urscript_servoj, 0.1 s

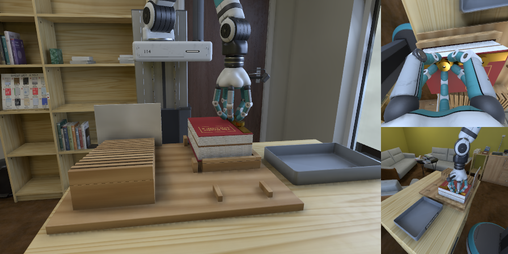R joints -29 39 116 1 25 88, 462 227 132, 0 0 -100, 51 -86 0, 32, tips 0 -24 146, 23 -7 147, 14 19 146, -14 19 147, -23 -8 146. Torso joints 866. Base. Camera 1215 17 303, -96 10 -26, 10 99 -1
servoj([-0.5094, 0.6792, 2.0218, 0.0118, 0.4396, 1.5338])
rq_move(204)
set_thumb([0.000, -0.024, 0.146])
set_index([0.023, -0.007, 0.147])
set_middle([0.014, 0.019, 0.146])
set_ring([-0.014, 0.019, 0.147])
set_little([-0.023, -0.008, 0.146])
set_torso([0.866])
set_base([0.000, 0.000, 0.0000])

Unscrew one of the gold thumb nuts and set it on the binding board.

servoj([-0.5082, 0.6786, 2.0233, 0.0116, 0.4382, 1.9864])
set_thumb([0.000, -0.024, 0.147])
set_index([0.023, -0.007, 0.146])
set_middle([0.013, 0.018, 0.146])
set_ring([-0.014, 0.019, 0.146])
set_base([0.000, 0.000, -0.0003])
